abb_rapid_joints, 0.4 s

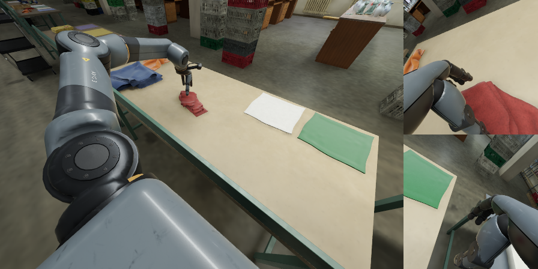R joints 108 108 -102 111 -98 62 -133, 529 -365 1000, 0 0 -100, 94 -33 0, 70, tips 17 4 123, 27 90 125, 6 90 124, -16 90 121. L joints 84 88 -103 65 -84 48 -146, 619 544 886, -8 -6 -100, -80 -59 10, 96, tips 17 13 122, 29 -102 125, 6 -107 124, -18 -107 121. Torso joints 561. Base. Head 38 50. Camera 111 47 1311, 51 40 -77, 62 -79 0
T_ROB_R: MoveAbsJ [107.6,107.8,-102.1,110.5,-98.1,62.0,-133.2], vmax, fine, tool0;
T_ROB_R: g_MoveTo 69.9;
T_ROB_R: Set_thumb [16.9,3.6,123.2];
T_ROB_R: Set_index [27.5,89.7,124.6];
T_ROB_R: Set_middle [5.6,90.1,124.2];
T_ROB_R: Set_ring [-16.5,90.3,121.2];
T_ROB_L: MoveAbsJ [84.4,88.0,-102.9,65.3,-83.7,47.7,-146.3], vmax, fine, tool0;
T_ROB_L: g_MoveTo 96.0;
T_ROB_L: Set_thumb [17.0,12.8,121.9];
T_ROB_L: Set_index [28.6,-101.8,124.9];
T_ROB_L: Set_middle [5.6,-107.3,124.4];
T_ROB_L: Set_ring [-18.0,-107.2,121.1];
Set_torso [561.0];
Set_base [0.0,0.0,0.0];
Set_head [38.1,50.0];

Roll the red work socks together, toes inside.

T_ROB_R: g_MoveTo 70.0;
T_ROB_R: Set_thumb [17.0,3.5,123.2];
T_ROB_R: Set_index [27.2,90.3,124.5];
T_ROB_R: Set_middle [5.6,90.3,124.2];
T_ROB_R: Set_ring [-16.2,90.5,121.2];
T_ROB_L: MoveAbsJ [85.4,91.9,-103.0,72.0,-86.8,47.1,-144.0], vmax, fine, tool0;
T_ROB_L: Set_thumb [16.6,12.6,122.1];
T_ROB_L: Set_index [28.6,-105.0,123.9];
T_ROB_L: Set_middle [5.6,-107.3,124.3];
T_ROB_L: Set_ring [-18.1,-106.5,120.9];
